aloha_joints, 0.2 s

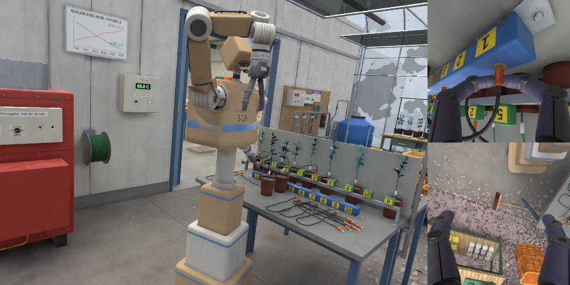R joints -5 146 32 109 -83 59 43, 274 -365 581, 0 0 -100, 0 100 0, 126, tips 0 -74 146, 0 74 147. L joints -45 51 -71 31 67 3 43, -52 677 66, 56 29 -78, -53 85 -7, 7, tips 0 12 129, 0 -11 131. Torso joints 679. Base. Camera 648 -1255 625, -49 85 -18, 85 52 9
[-0.792, 0.891, -1.232, 0.546, 1.161, 0.052, 0.744, 0.06, 0.000, 0.012, 0.129, 0.000, -0.011, 0.131, -0.079, 2.555, 0.561, 1.904, -1.455, 1.034, 0.745, 1.00, 0.000, -0.074, 0.146, 0.000, 0.074, 0.147, 0.679, 0.000, 0.000, 0.000]

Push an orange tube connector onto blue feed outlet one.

[-0.740, 0.790, -1.159, 0.361, 1.114, 0.186, 0.774, 0.00, 0.000, -0.010, 0.111, 0.000, 0.022, 0.102, -0.079, 2.557, 0.562, 1.903, -1.455, 1.035, 0.745, 1.00, 0.000, -0.074, 0.146, 0.000, 0.074, 0.147, 0.679, 0.000, 0.000, 0.000]
